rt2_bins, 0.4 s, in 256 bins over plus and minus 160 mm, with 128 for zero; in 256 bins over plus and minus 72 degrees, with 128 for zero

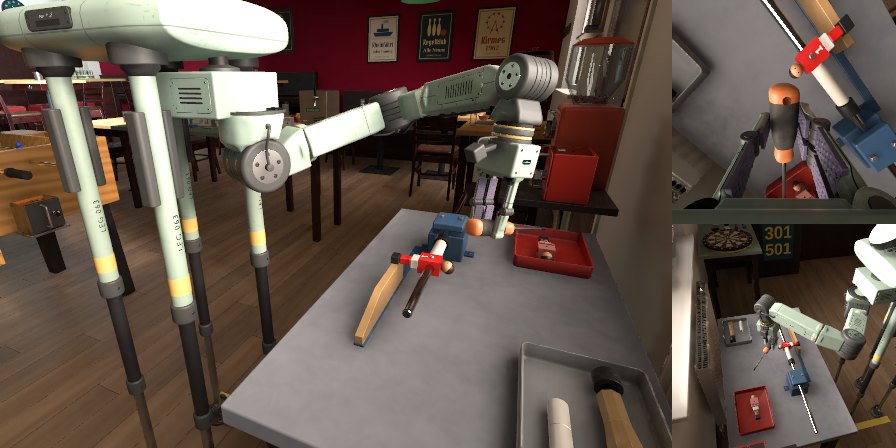R 687 49 927, -9 -9 -99, -74 67 0, 32. Base. Camera 700 -639 1177, -39 85 -36, 91 41 -1

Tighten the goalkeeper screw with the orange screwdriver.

0 110 124 157 110 145 91 254 128 128 128
